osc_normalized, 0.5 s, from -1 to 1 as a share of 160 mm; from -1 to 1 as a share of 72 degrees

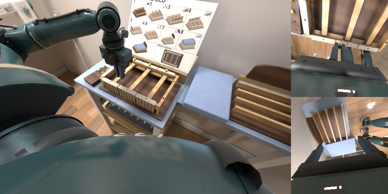R 548 -258 350, 0 -1 -100, -100 0 0, 110. L 359 324 143, 0 1 -100, -1 -100 -1, 10. Base. Head 31 52. Camera 94 39 464, 53 32 -78, 52 -85 0

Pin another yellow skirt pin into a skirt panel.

[0.000, 0.000, 0.000, 0.000, 0.000, 0.000, -1.00, -0.062, -0.677, -0.058, -0.006, 0.002, 0.007, 1.00, 0.000, 0.000, 0.000, 0.000, 0.000]
